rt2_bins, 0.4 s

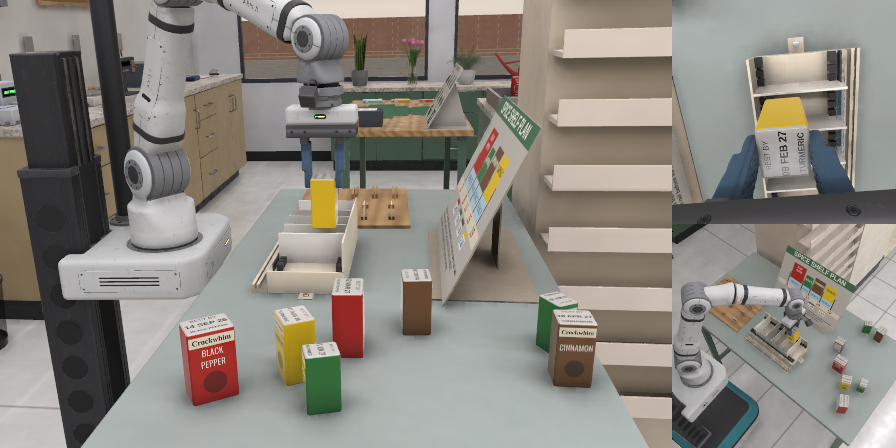R 440 -309 176, 0 0 -100, -100 6 0, 39. Base. Camera 509 -1327 418, -5 95 -30, 100 4 -2

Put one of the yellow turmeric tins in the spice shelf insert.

0 128 127 100 129 127 128 187 128 128 128
